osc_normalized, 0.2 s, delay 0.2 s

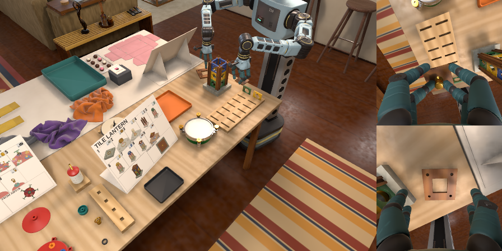R 469 -152 106, 0 0 -100, -27 -96 0, 112, tips 19 -66 131, 19 66 131, -19 66 131, -19 -66 131. L 550 299 271, 0 0 -100, -6 -100 0, 33, tips 19 25 131, 19 -25 131, -19 -14 129, -19 14 129. Base. Camera 1403 1185 1157, -35 -60 -72, -86 51 -1

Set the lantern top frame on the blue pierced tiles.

[0.002, 0.002, -0.002, 0.000, 0.000, 0.000, -1.00, 0.000, 0.000, 0.000, 0.000, 0.000, 0.000, 0.000, 0.000, 0.000, 0.000, 0.000, 0.000, -0.003, -0.002, -0.003, 0.000, 0.000, 0.000, 0.41, 0.000, 0.000, 0.000, 0.000, 0.000, 0.000, 0.000, 0.000, 0.000, 0.000, 0.000, 0.000, 0.000, 0.000, 0.000]
